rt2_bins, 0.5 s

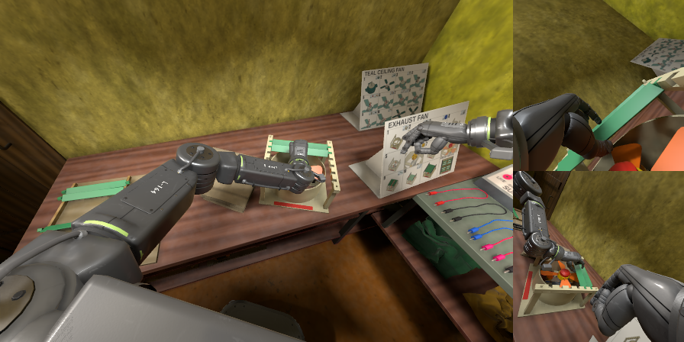R 581 -285 1082, 6 30 -95, 58 77 28, 0, tips 18 37 68, 15 40 104, 5 36 63, -8 34 56, -18 32 50. L 679 -18 939, 70 7 -71, -70 -6 -71, 19, tips 12 -18 105, 13 -61 106, 6 -38 54, -8 -35 48, -18 -34 44. Base. Head 14 49. Camera 131 17 1414, 64 16 -75, 24 -97 0

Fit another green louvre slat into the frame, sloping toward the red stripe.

0 128 128 128 128 128 128 255 128 128 128 128 128 128 128 128 128 128 128 128 128 128 128 113 145 174 125 156 134 196 128 128 128 128 128 128 128 129 132 128 128 130 128 128 130 128 128 128 128 128
